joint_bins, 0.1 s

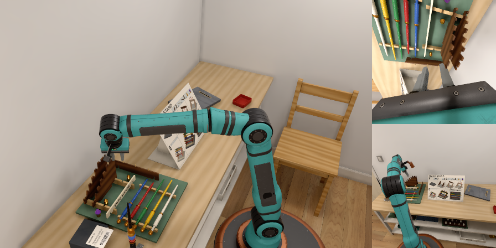R joints -29 9 85 -17 85 91, 704 276 1006, 15 -25 -96, 87 49 2, 28. Camera -17 1121 2004, 34 -72 -60, -90 -44 2

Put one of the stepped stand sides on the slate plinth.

126 135 120 125 135 143 66
